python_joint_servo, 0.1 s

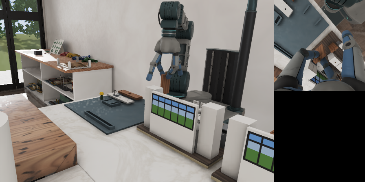R joints 13 -39 -17 99 -2 98 -62, 434 65 212, 0 0 -100, 0 100 0, 7, tips 0 -12 157, 98 0 156, 0 13 157, -98 0 155. Torso joints 595. Base. Camera 1131 688 404, -63 -73 -28, -76 65 3
arm.servo_j([0.234, -0.680, -0.298, 1.731, -0.037, 1.709, -1.087])
arm.gripper.move(0.007)
arm.move_thumb(0.000, -0.012, 0.157)
arm.move_index(0.098, 0.000, 0.156)
arm.move_middle(0.000, 0.013, 0.157)
arm.move_ring(-0.098, 0.000, 0.155)
torso.move(0.595)
base.move(0.000, 0.000, 0.000)

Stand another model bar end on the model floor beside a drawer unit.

arm.servo_j([0.101, -0.710, -0.275, 1.705, 0.010, 1.712, -0.971])
arm.gripper.move(0.000)
arm.move_thumb(0.000, -0.003, 0.152)
arm.move_middle(0.000, -0.001, 0.149)
arm.move_ring(-0.097, 0.000, 0.156)
